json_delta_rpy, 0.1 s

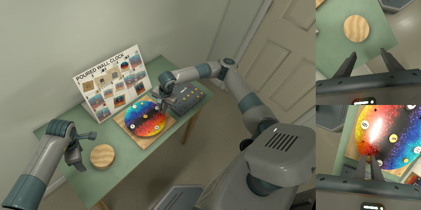R 551 -202 57, 0 0 -100, 98 22 0, 14. L 586 286 155, 0 0 -100, -90 44 0, 80. Base. Camera 198 318 980, 35 -47 -81, -73 -68 8

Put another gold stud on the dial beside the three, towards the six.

{"right": {"position": {"x": -0.4, "y": 2.8, "z": -2.9}, "grip": 0.05}}
